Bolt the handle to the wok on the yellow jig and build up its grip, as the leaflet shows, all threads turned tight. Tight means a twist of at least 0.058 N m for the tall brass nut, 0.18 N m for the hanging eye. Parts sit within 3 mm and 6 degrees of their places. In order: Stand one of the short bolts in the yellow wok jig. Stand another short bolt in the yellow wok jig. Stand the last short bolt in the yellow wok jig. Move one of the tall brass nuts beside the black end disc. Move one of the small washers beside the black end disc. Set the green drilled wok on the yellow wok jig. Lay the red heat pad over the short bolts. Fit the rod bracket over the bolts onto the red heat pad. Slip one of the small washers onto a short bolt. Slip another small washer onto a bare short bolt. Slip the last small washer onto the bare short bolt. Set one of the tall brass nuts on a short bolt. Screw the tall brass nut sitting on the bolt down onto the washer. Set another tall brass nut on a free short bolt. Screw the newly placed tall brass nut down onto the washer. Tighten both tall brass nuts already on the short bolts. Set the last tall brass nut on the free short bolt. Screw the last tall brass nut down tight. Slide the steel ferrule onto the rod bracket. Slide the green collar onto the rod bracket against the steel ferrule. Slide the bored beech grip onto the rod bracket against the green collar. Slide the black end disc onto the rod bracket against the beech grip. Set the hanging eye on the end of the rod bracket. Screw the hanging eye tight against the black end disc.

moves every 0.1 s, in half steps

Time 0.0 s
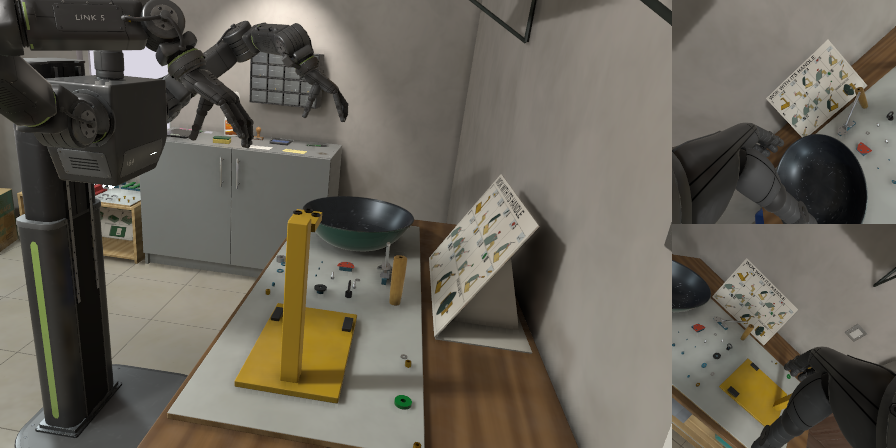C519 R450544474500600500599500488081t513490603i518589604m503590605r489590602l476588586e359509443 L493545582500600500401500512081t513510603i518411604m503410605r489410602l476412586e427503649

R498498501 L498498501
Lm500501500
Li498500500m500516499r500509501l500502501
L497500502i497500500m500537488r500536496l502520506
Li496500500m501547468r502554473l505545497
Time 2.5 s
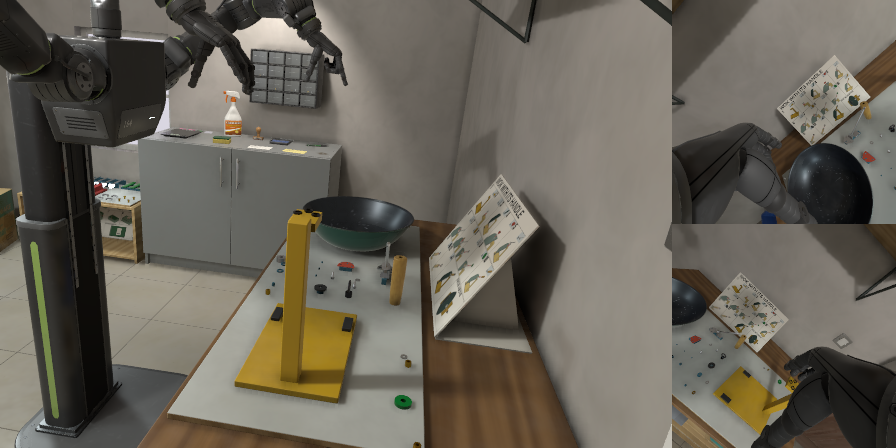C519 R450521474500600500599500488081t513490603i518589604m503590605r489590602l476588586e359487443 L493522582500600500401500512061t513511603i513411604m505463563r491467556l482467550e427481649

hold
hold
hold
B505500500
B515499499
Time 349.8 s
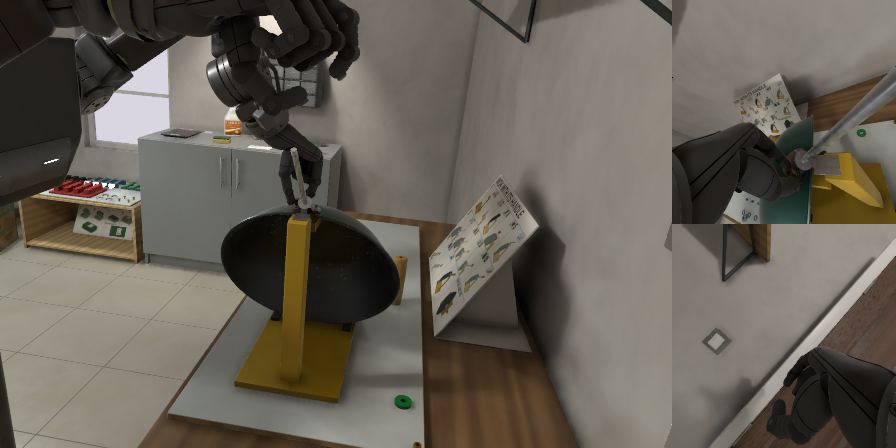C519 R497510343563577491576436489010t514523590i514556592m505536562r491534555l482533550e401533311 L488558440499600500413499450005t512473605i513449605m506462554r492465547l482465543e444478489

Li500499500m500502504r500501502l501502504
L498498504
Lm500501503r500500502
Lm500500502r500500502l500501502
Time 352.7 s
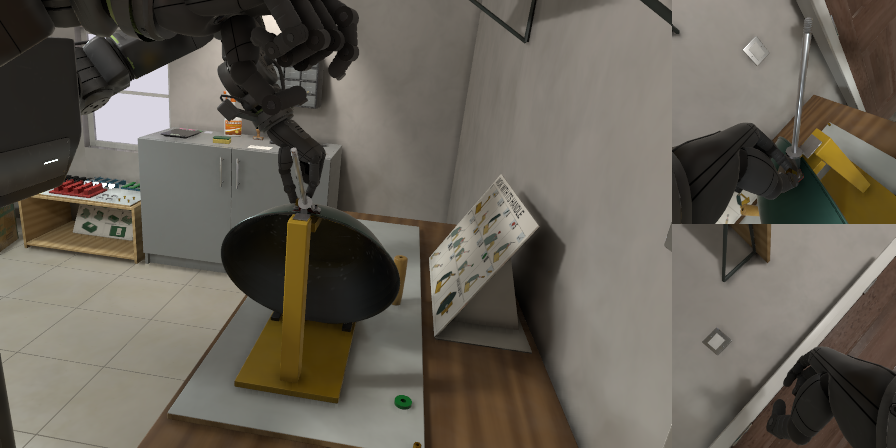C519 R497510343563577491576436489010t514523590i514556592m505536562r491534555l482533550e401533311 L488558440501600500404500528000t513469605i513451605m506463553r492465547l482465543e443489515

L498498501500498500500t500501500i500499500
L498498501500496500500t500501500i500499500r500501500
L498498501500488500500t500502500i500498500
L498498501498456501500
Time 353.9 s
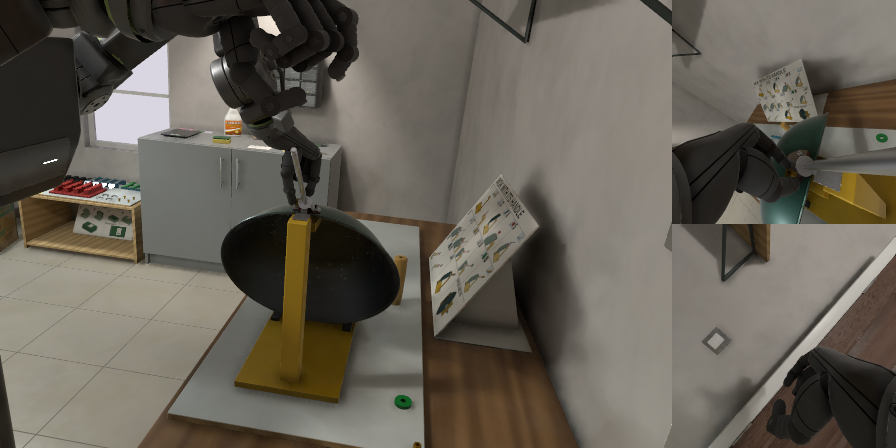C519 R497510342563577491576436488010t514523590i514556592m505536562r491534555l482533550e401533311 L488558440500600500429500429004t513473605i513448605m506464557r492467550l482466545e443477484

Lm500500502r500500502l500500502
Lm500500502r500500502
Ll500500501
Lt500494500i500505500m499500504r500499504l501501503
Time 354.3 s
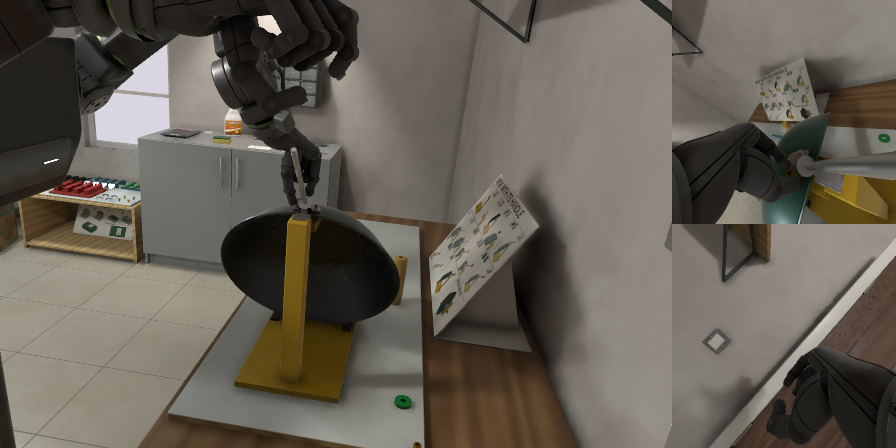C519 R497510343563577491576436489010t514523590i514556592m505536562r491534555l482533550e401533311 L488558440500600500430500429004t513473605i513449605m506464560r492467552l482466547e443477484

Lr500499503
L498500504t500494500i500505500
Lt500497499
Lt500493497i501508497m500500499r500500499
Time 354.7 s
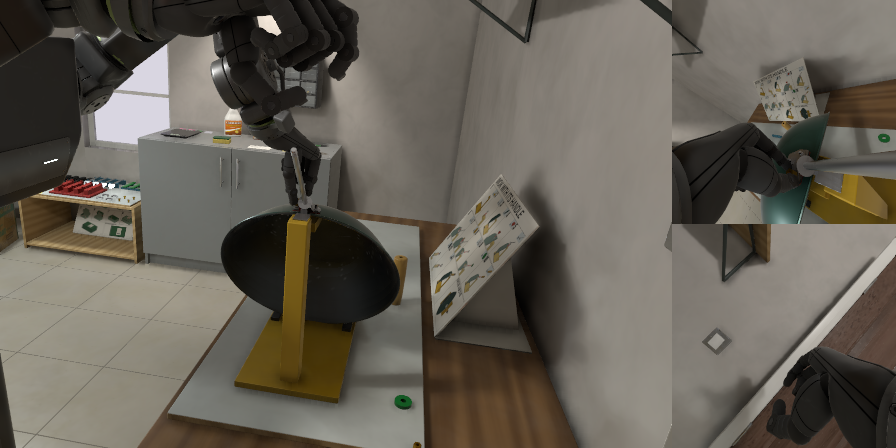C519 R497510343563577491576436489010t514523590i514556592m505536562r491534555l482533550e401533311 L488558440500600500430500429000t513470605i513451606m505464563r492466555l482467550e443477484

Lt501488495i502512495m500500497r500500497l500500498
Lt501487495i502513495
L499500503i502512495m500500497
L499500503500516500500m500500497r500500498l501500498
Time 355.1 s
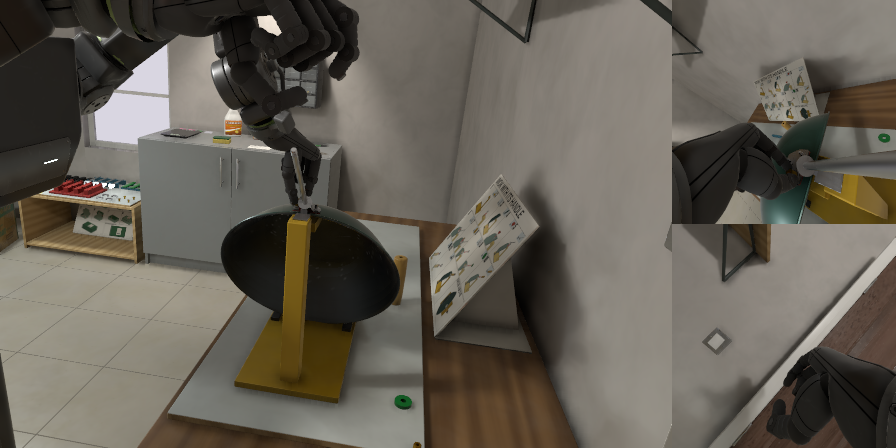C519 R497510343563577491576436489010t514523590i514556592m505536562r491534555l482533550e401533311 L488558440500600501429500429000t513470604i513452605m505464559r492466552l482467548e443477484

L499500503500544500500r500500498
L498500504499570498500i502511496m500500497r500500498l501500498e491494554
L498500504497586499500
L498500504498592501500m500500497r500500498l500500498e503524594
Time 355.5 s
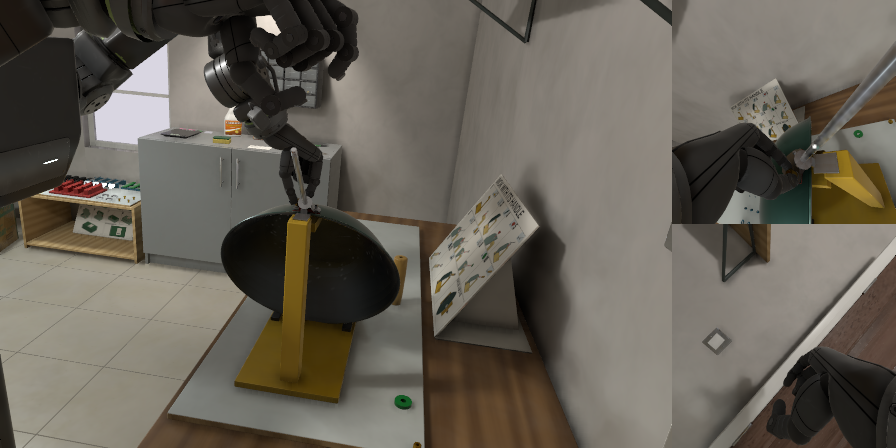C519 R497510343563577491576436489010t514523590i514556592m505536562r491534555l482533550e401533311 L488558440500600500410500456000t513469604i513452605m505463557r492466550l483467546e442476491

L498500501500592500500e515554613
L499500503500592500500e518576618
L499500503499592498500m500499498r499499498l500499499
L501500504499576498500
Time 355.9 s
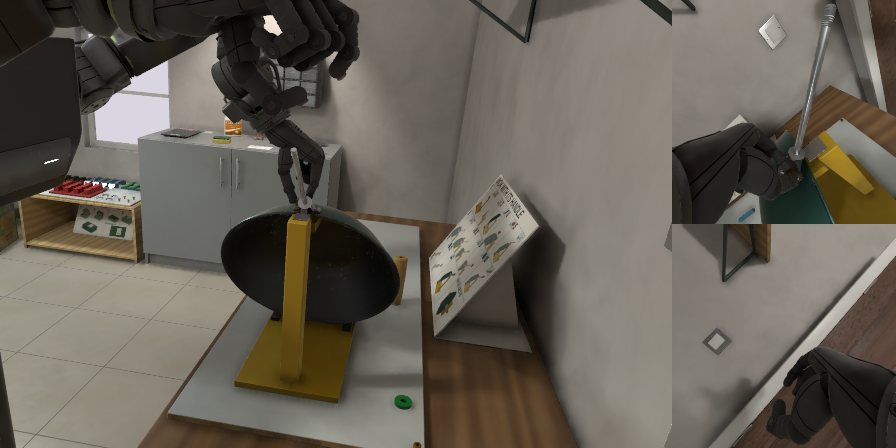C519 R497510343563577491576436489010t514523590i514556592m505536562r491534555l482533550e401533311 L488558440500600501401500515000t513469604i514452605m505463554r492466548l482467544e444486510

L499500503499546498500
hold
L498500501t501488496r500499499l500499499
hold
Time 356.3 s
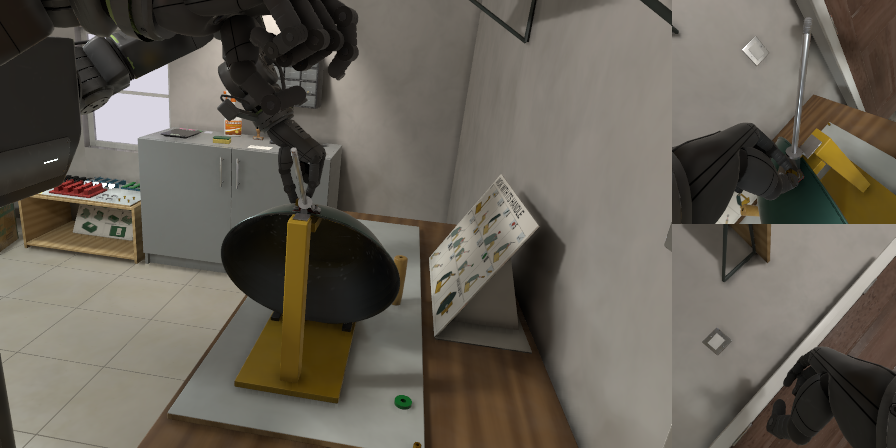C519 R497510343563577491576436489010t514523590i514556592m505536562r491534555l482533550e401533311 L488558440500600500404500528000t513469604i514452605m505462553r491465547l482466543e443489515

hold
Lt501491497i501509497r500499500
L498498501500498500500t500497499i500503499r500500501
L498498501500496500500t500501500i500499500r500501500
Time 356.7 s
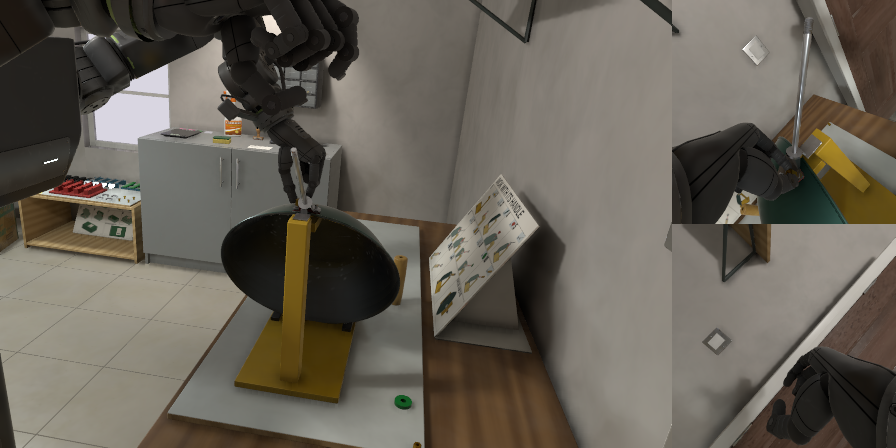C519 R497510343563577491576436489010t514523590i514556592m505536562r491534555l482533550e401533311 L488558440500600500404500528001t513470604i513451605m505462553r492465547l482465543e443489515

L498498501500488500500t500501500i500499500r500501500
L498498501500456500500t500502500i500498500
L497498502500420500500i500498500
L497498502500394500500e516468405
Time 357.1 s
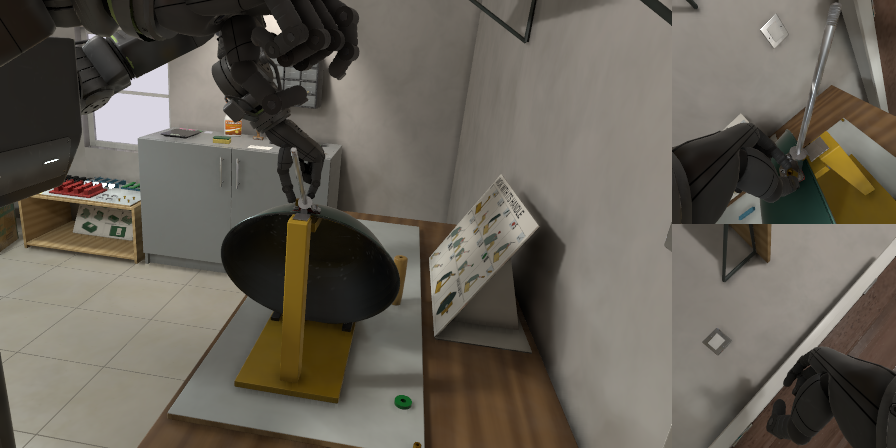C519 R497510343563577491576436489010t514523590i514556592m505536562r491534555l482533550e401533311 L488558440499600500400499499004t513472605i513449605m505462553r492466547l482465543e445487511

L497498499500384500500e502446374
L497498499502382499500m500500501r500500501l500500501e486432353
L497496499502388499500e485450361
L497496502501418497500m500500502l500501502
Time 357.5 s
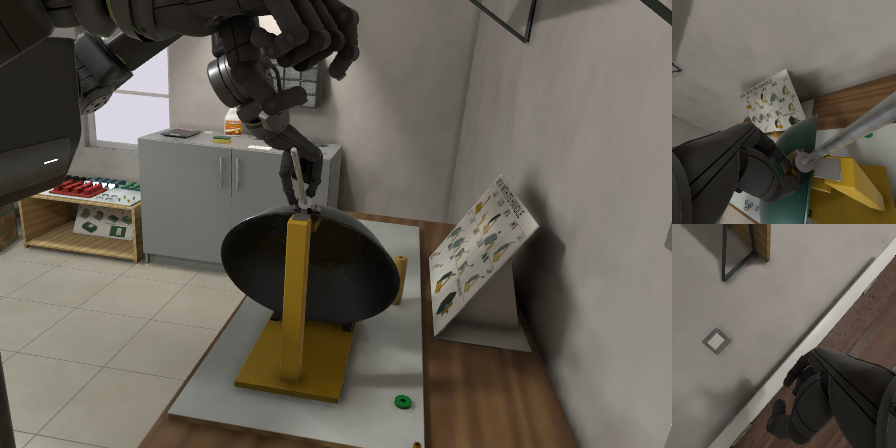C519 R497510342563577491576436488010t514523590i514556592m505536562r491534555l482533550e401533311 L488558440499600500422499438005t513473604i513448606m505462554r492466548l482465544e444478490

L497496502501456497500m500501503r500502502l500501503
Lm500501503r500502503
Lm500501503l500500502
Lm500501503r500499504
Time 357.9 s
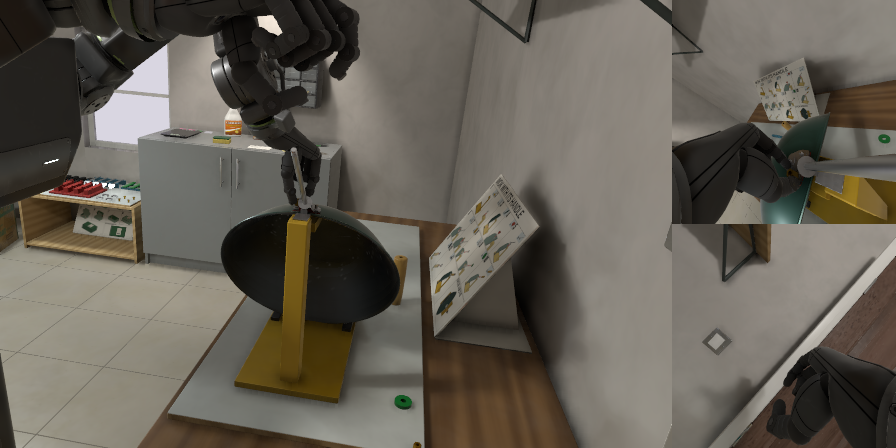C519 R497510343563577491576436489010t514523590i514556592m505536562r491534555l482533550e401533311 L488558440500600500430500429004t513473604i513448606m505464557r492467551l481466546e443477484

Lt500501500m500501503r500499503l500500501
L498500501t500495500i500506500m500499505r500499504l501501504
hold
Li500506500
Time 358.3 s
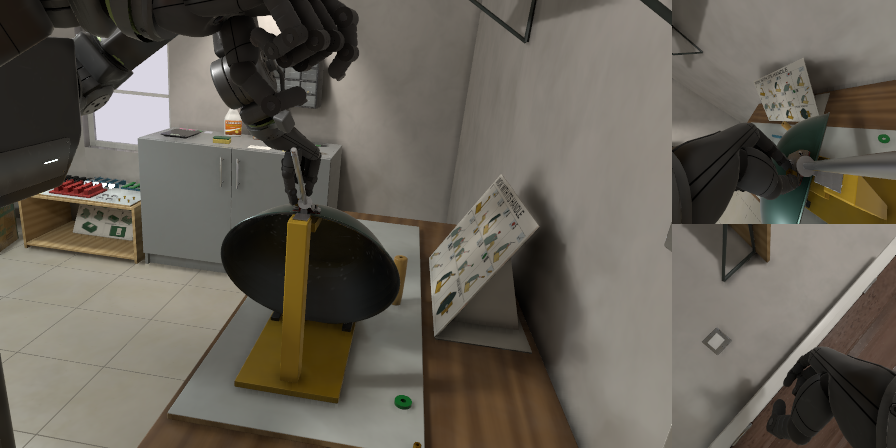C519 R497510342563577491576436489010t514523590i514556592m505536562r491534555l482533550e401533311 L488558440500600500430500429001t513471605i513451606m505463562r492466555l482467550e443477484

Lt500498499i501504498
Lt501493498i502509497m500500499r500500499l500500499
Lt501488496i502512495m500500497r500500497l500500498
L498500501t501487495i502513495l501500498
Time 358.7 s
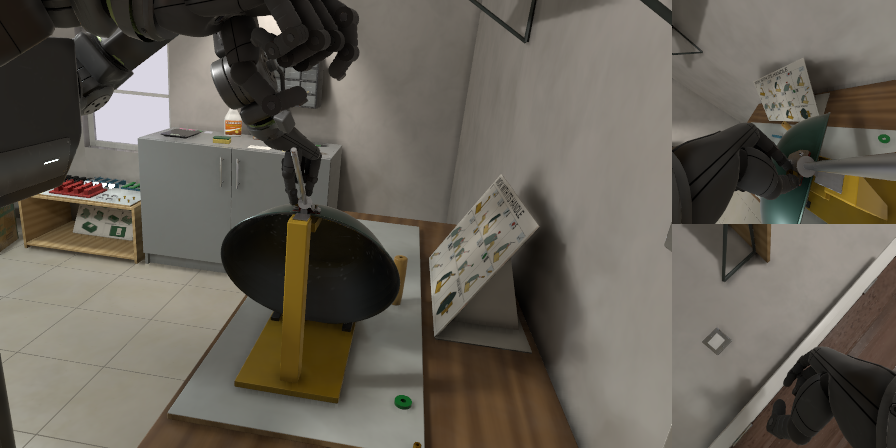C519 R497510343563577491576436489010t514523590i514556592m505536562r491534555l482533550e401533311 L488558440500600500430500429000t513470605i513452606m505463561r492466554l482467549e443477484

L498502501t501486495m500500497l501500498
L498502501500516500500m500500497r500500498l501500498
L498500504500544500500t501487496r500500498l500500498
L498500504500570500500m500500497r500500498l500500498e492494556
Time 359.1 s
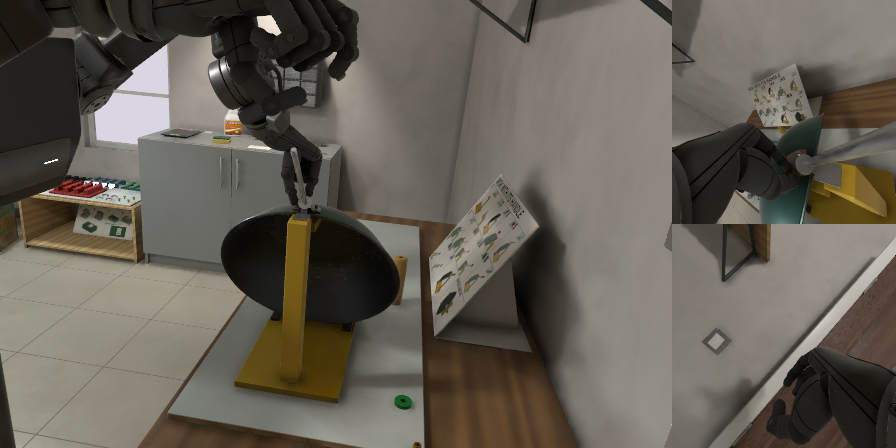C519 R497510342563577491576436489010t514523590i514556592m505536562r491534555l482533550e401533311 L488558440500600500420500439000t512470604i513452606m505463558r492466551l483467547e443477486

L498500504500586500500
L498500504500592500500t502487496m500500498r500500498l500500498e503524594
L498500504500592500500m500500498r500500498e512552612
L499500503498592501500e515570617
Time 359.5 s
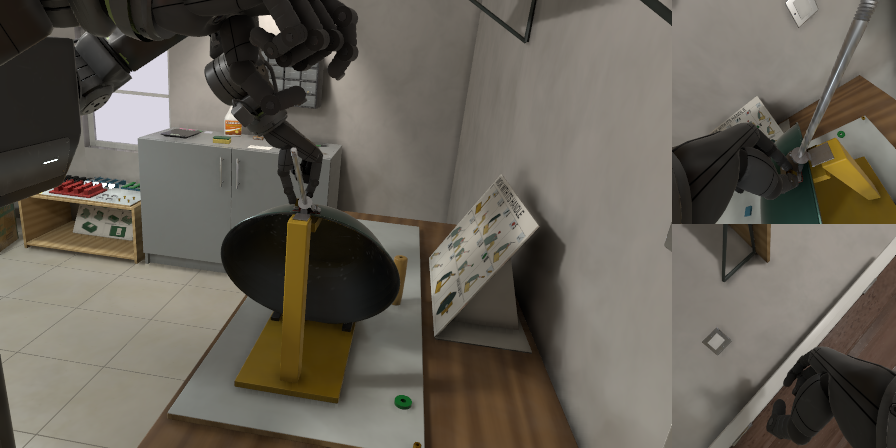C519 R497510343563577491576436489010t514523590i514556592m505536562r491534555l482533550e401533311 L488558440500600501401500488000t513470605i513452606m505463555r492467549l482467545e443479500

L499500503498592501500m500500498r500499498l500499499e507572608
L499500503499576498500
L499500503499546498500
L499500503499520498500
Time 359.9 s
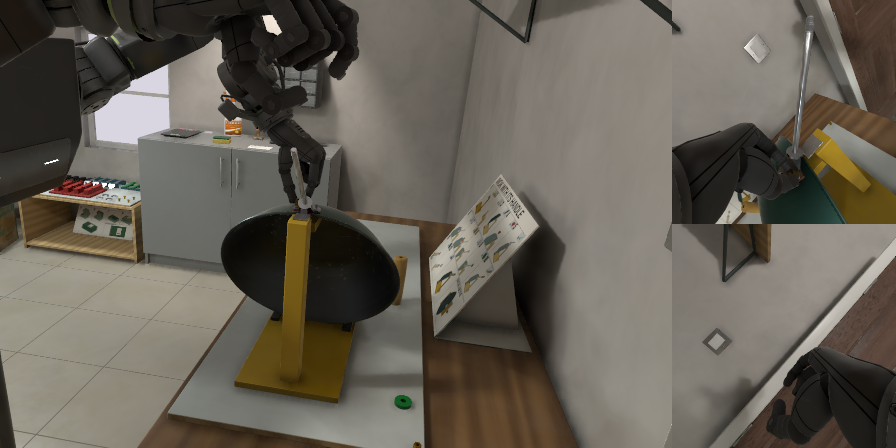C519 R497510343563577491576436489010t514523590i514556592m505536562r491534555l482533550e401533311 L488558440500600501404500527000t513470605i513453606m505463554r492466548l482466544e443489515

L498500501m500499499r499499499l500499499
hold
hold
L498500501500498500500t500490497i501509497r500499500
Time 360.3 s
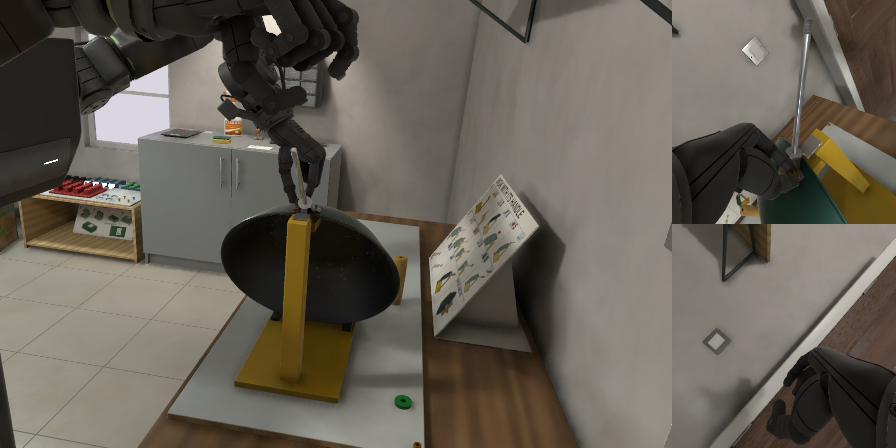C519 R497510343563577491576436489010t514523590i514556592m505536562r491534555l482533550e401533311 L488558440500600500404500529000t513470605i513453606m505462553r491465547l482465543e443489516

L498500501500496500500t500497499i500503499r501500500
L498498501500494500500t500501500i500499500
L498498501500488500500t500501500i500499500r500501500
L499498503500458500500t500502500i500498500
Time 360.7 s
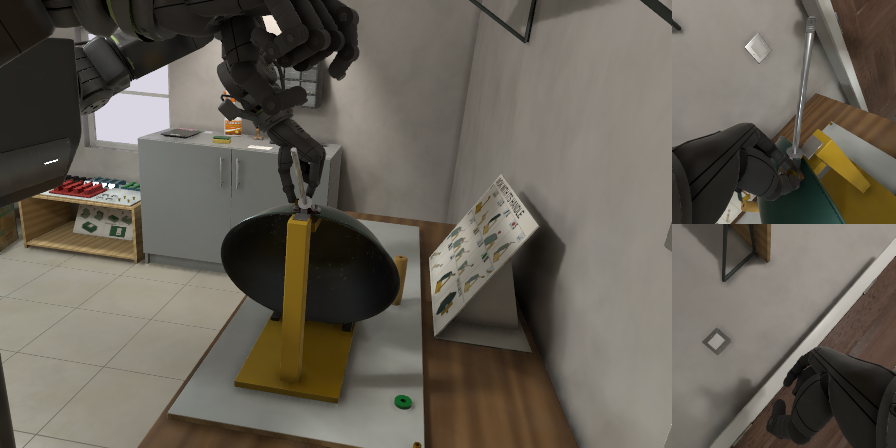C519 R497510343563577491576436489010t514523590i514556592m505536562r491534555l482533550e401533311 L488558440500600500403500524003t513472605i513451606m505462553r492465547l482465543e443489515

L498498504498422501500t500502500i499498500e516478437
L497498502500396500500t500502500i499497500e518466404
L496498501500384500500i500498500e504446372
L496498498502380499500m500500502r500500502l500500501e488436352
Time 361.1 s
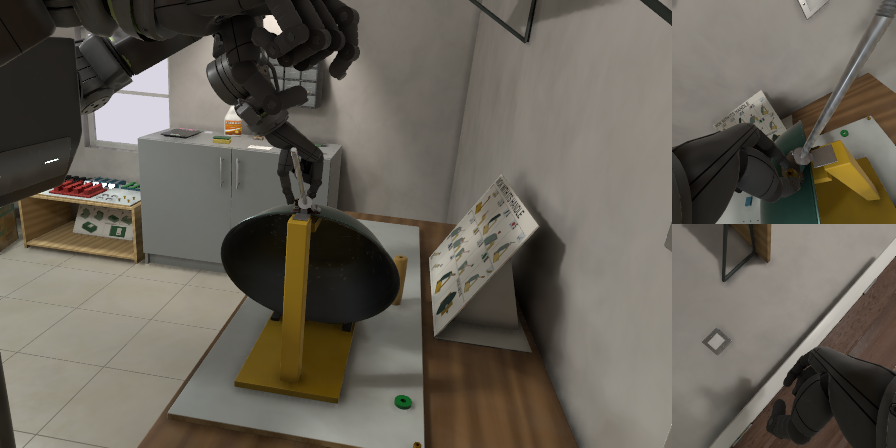C519 R497510343563577491576436489010t514523590i514556592m505536562r491534555l482533550e401533311 L488558440499600499406499466006t513474605i513448606m505462553r492466547l482465543e445484502

L497496499502386499500m500502504r500501503l500500503e485450361
L497496502502418499500t500499500m500503505r500501506l500501503
Lm500501505l501502504
Ll500501503
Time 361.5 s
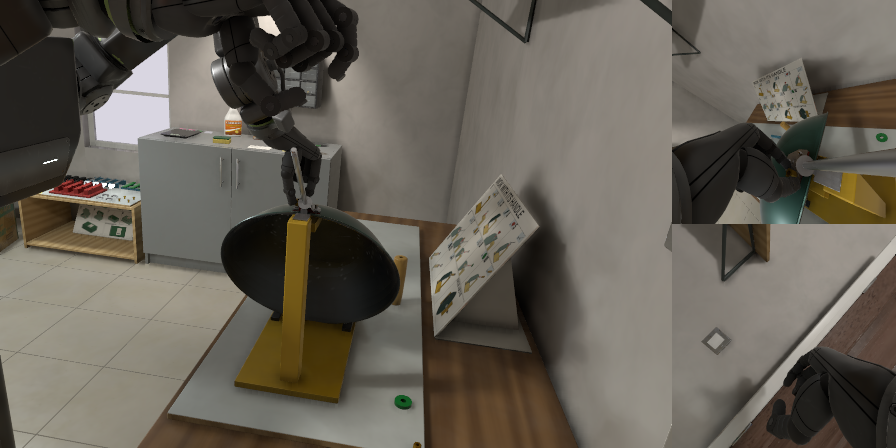C519 R497510342563577491576436488010t514523590i514556592m505536562r491534555l482533550e401533311 L488558440499600500429499430005t513474605i513448606m505464558r492467552l482466546e443477485

Lm500499504r500500502
Lm500500502r500500502l500500501
L497498499m500500502l500500501
Lm500500501l501501502
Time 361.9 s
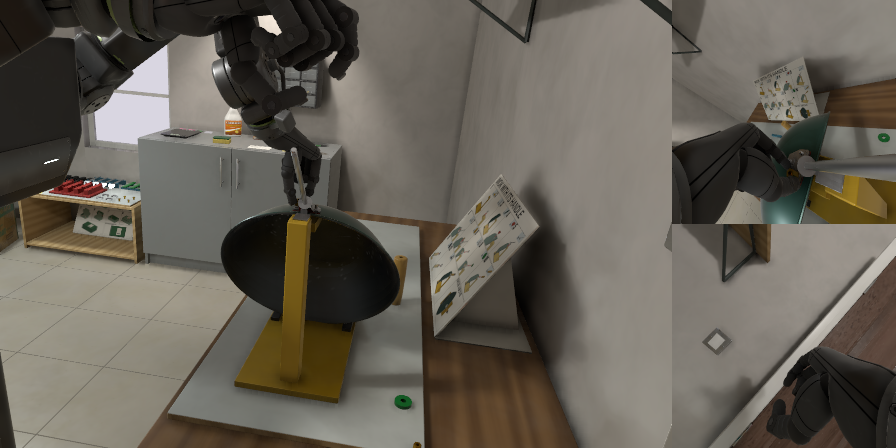C519 R497510343563577491576436489010t514523590i514556592m505536562r491534555l482533550e401533311 L488558440499600500430500429005t513473605i513448606m505464561r492467555l482467549e443477484

hold
L498498501
L499498503
hold
hold
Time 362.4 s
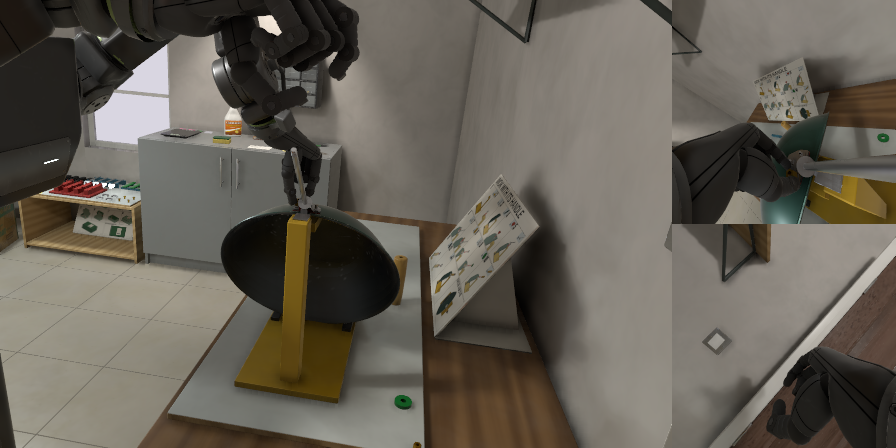C519 R497510343563577491576436489010t514523590i514556592m505536562r491534555l482533550e401533311 L488558440499600500430500429005t513473605i513448606m505463562r492467555l482467550e443477484

Lt499496500i500504500
Lt500494500i501506500
L498500501t500494500i501507500
Lt500497499i500504499
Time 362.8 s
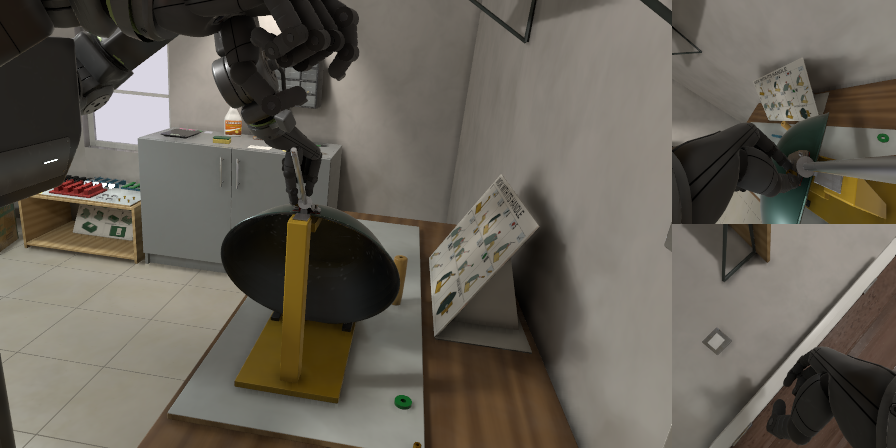C519 R497510343563577491576436489010t514523590i514556592m505536562r491534555l482533550e401533311 L488558440499600500430500429001t513470606i514451607m505463562r492467555l482467550e443477484

Lt501493497i501508497l500500499
Lt501488496i502512495m500500497r500500498l500500498
Lt501486495i502513495
L498500504i502513495r500500497l501500498
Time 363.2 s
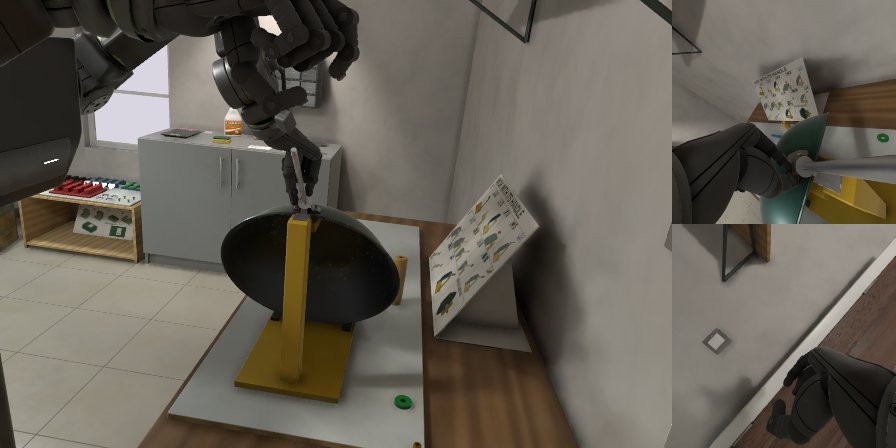C519 R497510343563577491576436489010t514523590i514556592m505536562r491534555l482533550e401533311 L488558440499600500430500429000t512470605i513452606m506463559r492467553l482467548e443477484

L498500504499504498500m500500497l501500498
L498500504499530498500r500500498
L498500504500558500500
L498500504500580500500m500500497r500500498l500500498e491496562
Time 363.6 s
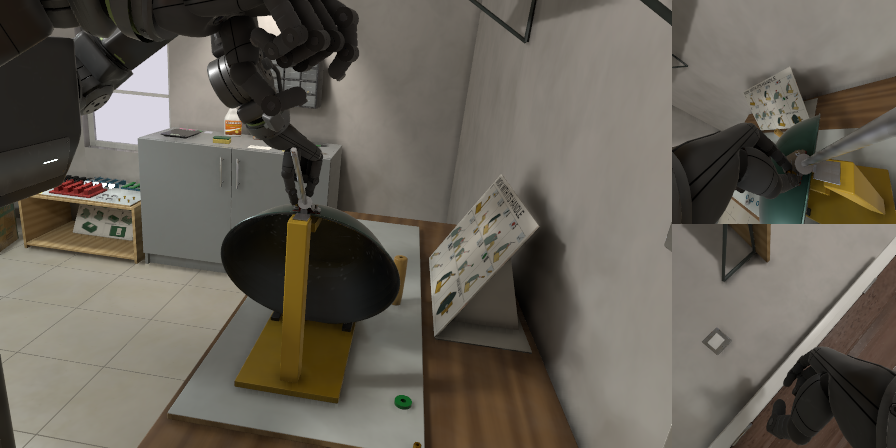C519 R497510342563577491576436489010t514523590i514556592m505536562r491534555l482533550e401533311 L488558440500600500420500440000t512469605i513452606m506463557r492467551l483467547e443477487

L497500502500590500500e497512579
L498500501500592500500e507538601
L498500501500592500500m500500498r500499498l500499498e513556609
L499500503499592498500e510566609
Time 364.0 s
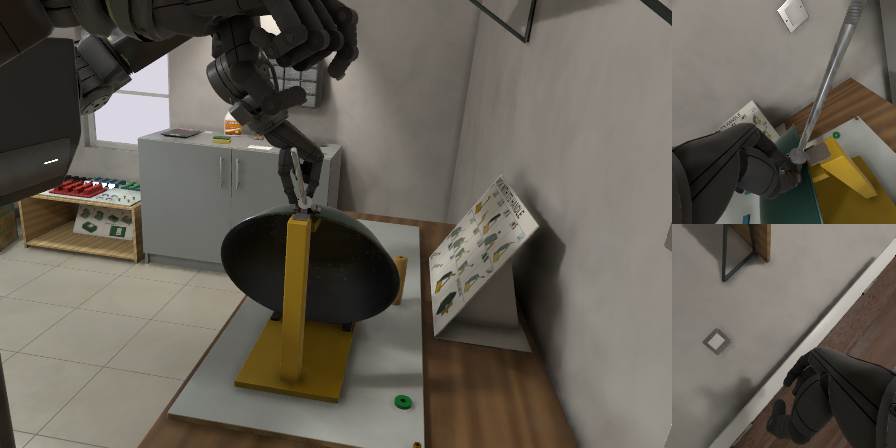C519 R497510343563577491576436489010t514523590i514556592m505536562r491534555l482533550e401533311 L488558440499600501401499488000t512469605i513452606m506463554r492467550l482467545e443481503

L501500504499586498500e504564596
L501500504499560498500
L499500503499532498500m500499499r499499499l500499499
hold
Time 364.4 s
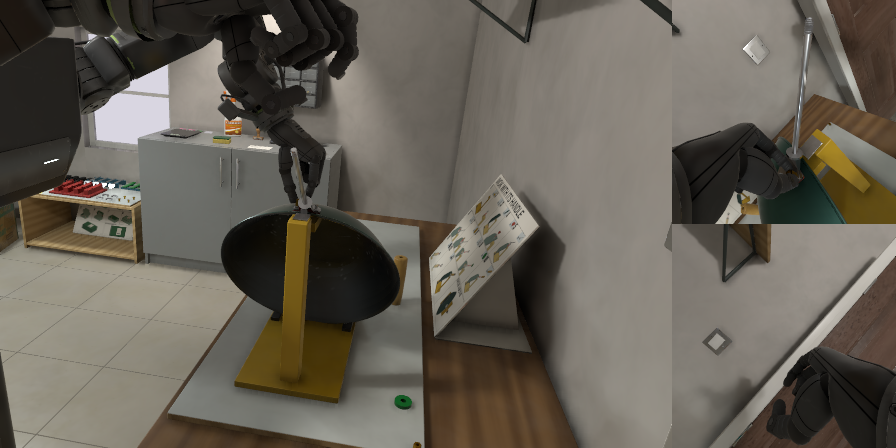C519 R497510343563577491576436489010t514523590i514556592m505536562r491534555l482533550e401533311 L488558440500600500404500528000t513470605i513452606m506463553r492466548l482466543e444489515

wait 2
Lr500499499
hold
Lt501493498i501506498
L499498503500498500500t499500500i500501500r500501501
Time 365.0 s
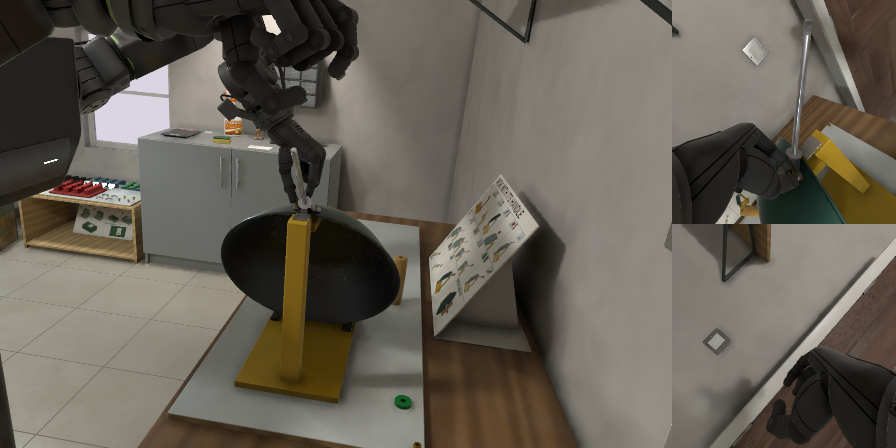C519 R497510343563577491576436489010t514523590i514556592m505536562r491534555l482533550e401533311 L488558440500600500404500528000t513470605i513452606m506462553r491465547l482465543e444489515

L499498503500496500500t500501500i500499500
L498498501500494500500t500501500i500498500
L498498501500474500500t500502500i500498500
L497498502500438500500t500502500i499497500
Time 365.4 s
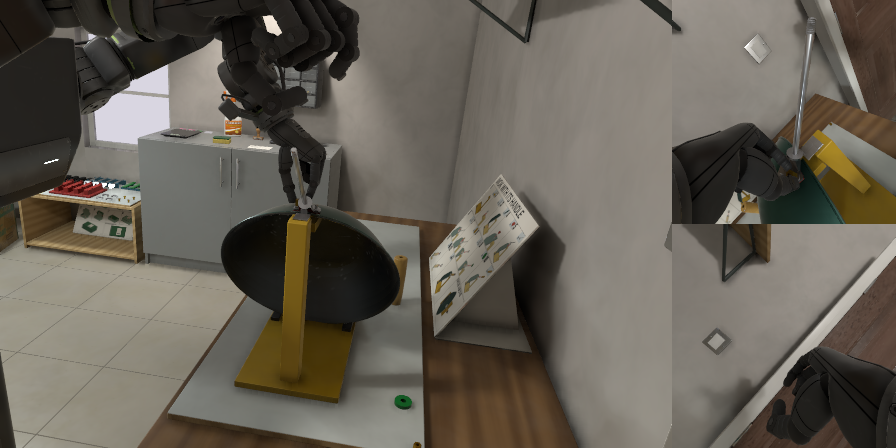C519 R497510343563577491576436489010t514523590i514556592m505536562r491534555l482533550e401533311 L488558440500600500403500526003t512472605i513451606m506462553r492466548l482465543e444489514

L497498502500406500500t500502500e518474418
L496498501500388500500m500500501r500500501l500500501e510456388
L496498498500384500500t500500499m500500502r500500502l500501503e495436362
L497498499502382499500m500501506r500500504l500502505e485440354
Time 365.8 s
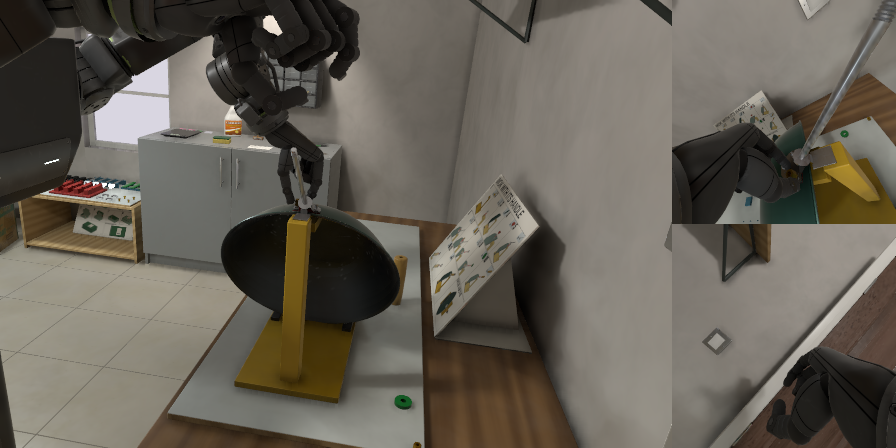C519 R497510343563577491576436489010t514523590i514556592m505536562r491534555l482533550e401533311 L488558440499600500403499474007t512474605i513448606m506462553r492466548l482465543e445482499

L497496502502400499500m500503505
L497496502502438499500m500501506l500500503
L498498504502472499500m499499503r500500502l500500502
Lm499499503
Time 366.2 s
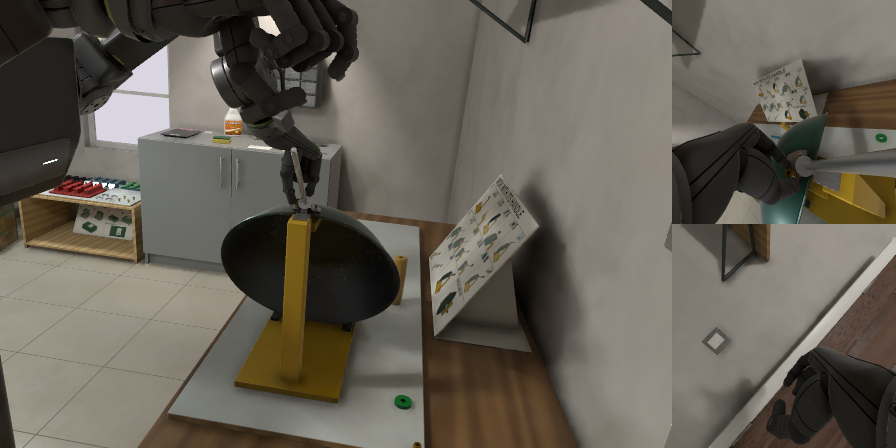C519 R497510342563577491576436488010t514523590i514556592m505536562r491534555l482533550e401533311 L488558440500600500429500429005t512474604i513448606m506464560r492466552l482467548e444478485

Lr500500502l501500501
Lr500500502l501500501
Lt501498500i501505499m500500501r500500502
Lt500496500i501507499l500500501
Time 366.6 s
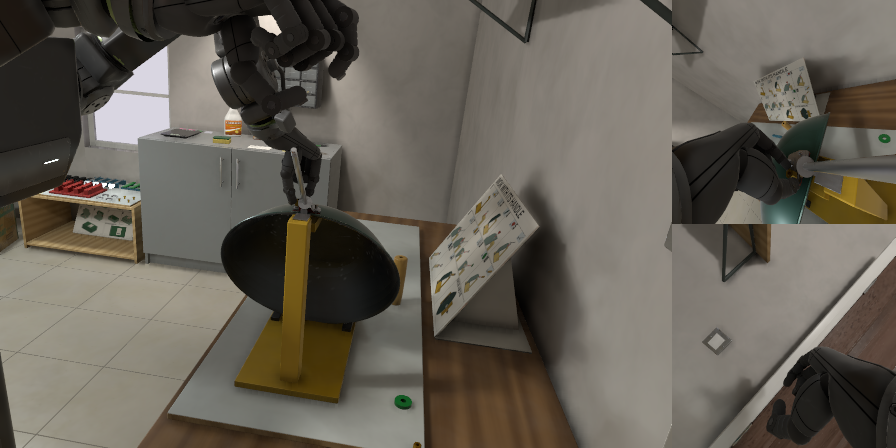C519 R497510343563577491576436489010t514523590i514556592m505536562r491534555l482533550e401533311 L488558440500600501430500429005t512473604i513449606m505463562r492466555l482467550e444478484

hold
Lt500496500i499500500
Lt500498499i500503499
Lt501493498i501508497m500500499r500500499l500500499
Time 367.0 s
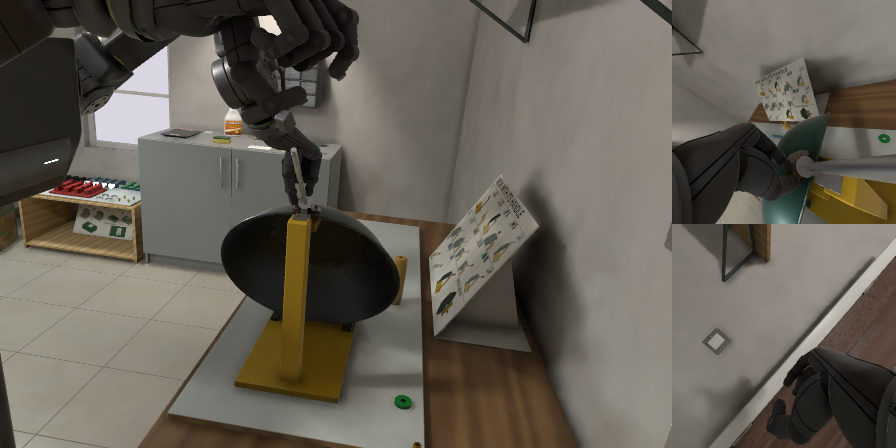C519 R497510343563577491576436489010t514523590i514556592m505536562r491534555l482533550e401533311 L488558440500600501430500429001t513471605i513451606m505463562r492466555l482467550e444478484

Lt501490496i502513495m500500497r500500497l501500498
hold
Lt501489497m500500497l501500498
Lm500500497r500500498l501500498
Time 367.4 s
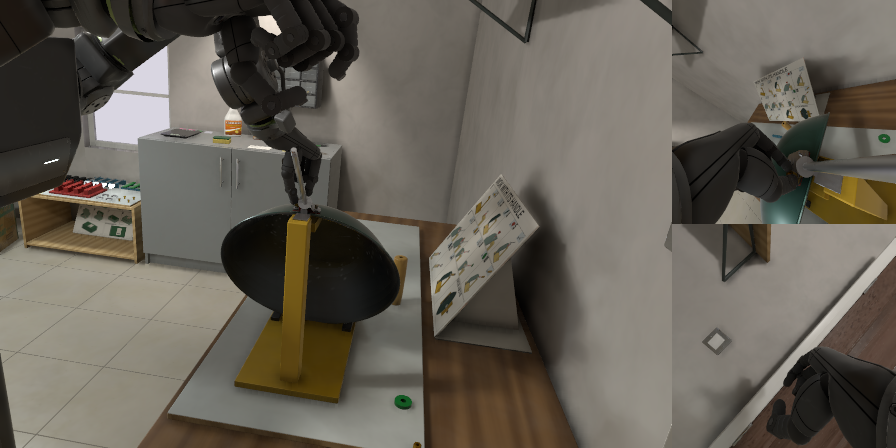C519 R497510343563577491576436489010t514523590i514556592m505536562r491534555l482533550e401533311 L488558440500600501430500429000t513470604i513453605m505463559r492466553l483467548e444478484

L498502501500504500500r500500498
L499502503500530500500m500500497r500500498l500500498e495496518
L499502503500560500500
L498500504498582501500t501489496m500500498r500500498l500500498
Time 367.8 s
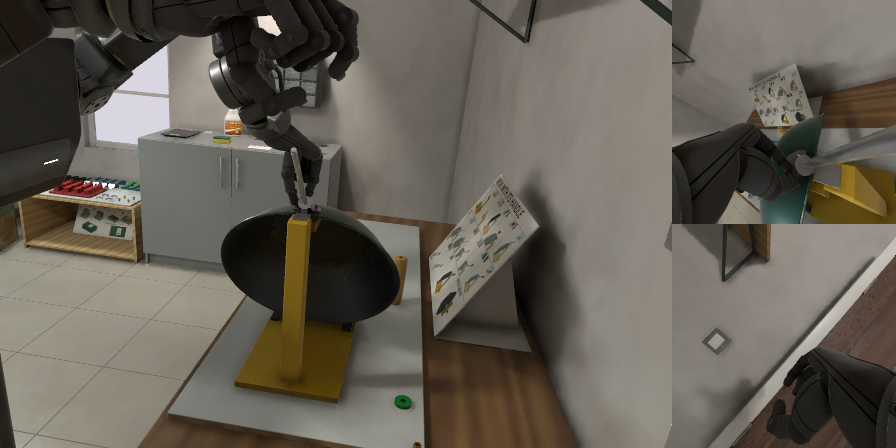C519 R497510342563577491576436489010t514523590i514556592m505536562r491534555l482533550e401533311 L488558440500600501420500439000t513470604i513453605m505463556r492466550l482467546e443477487

L497500502498590501500m500500498r500500498
L497500502497592499500e508538603
L499500503499592498500m500500498r500499498l500499499e512554608
L499502503499590498500
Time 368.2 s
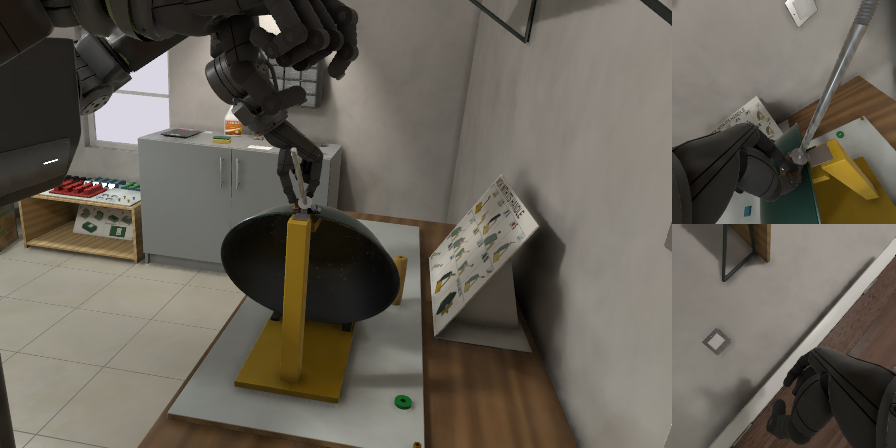C519 R497510343563577491576436489010t514523590i514556592m505536562r491534555l482533550e401533311 L488558440499600500401499488000t513470604i513453605m505463554r492466549l482467544e443481503

L501500504499586498500e503562594
L499500503499562498500
hold
Li502511496m500499499r499499499l500499499
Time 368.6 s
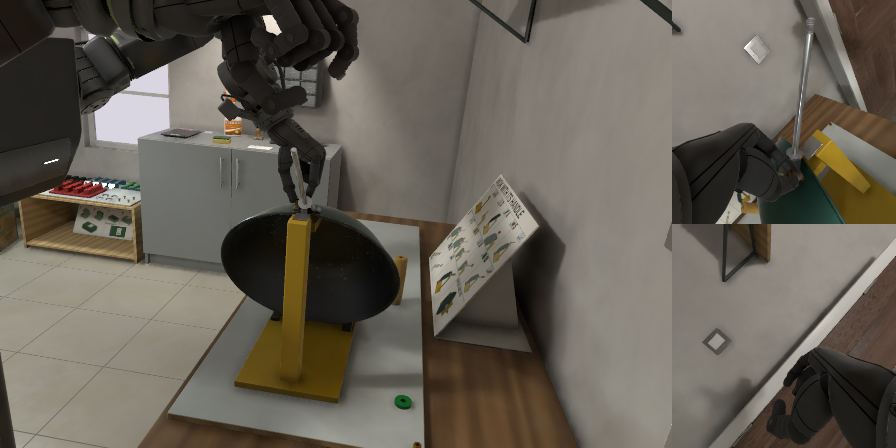C519 R497510343563577491576436489010t514523590i514556592m505536562r491534555l482533550e401533311 L488558440500600500404500528000t513471604i513453605m505463553r492465548l482466544e443489515

L498500501
hold
hold
hold
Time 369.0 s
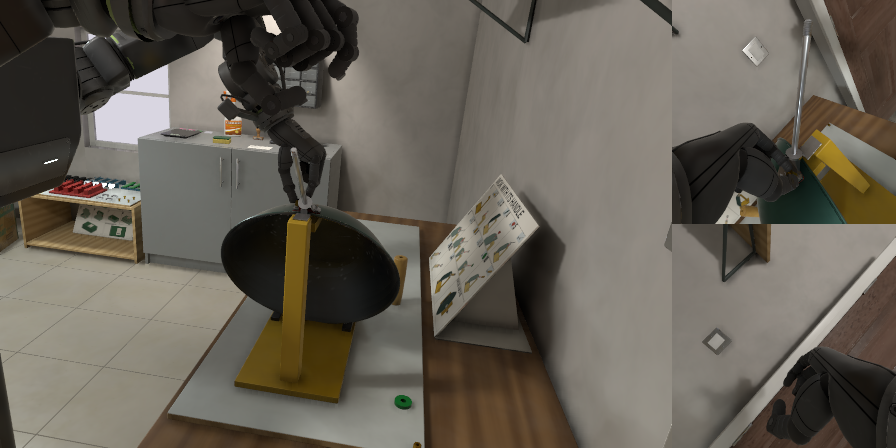C519 R497510343563577491576436489010t514523590i514556592m505536562r491534555l482533550e401533311 L488558440500600500404500529001t513471604i514453605m505462553r491465547l482465543e443489515

L499500503500498500500t501494498i501506498
L498498501500496500500t499500500i499500500
Lt500501500i500499500
L498498501500488500500t500501500i500498500
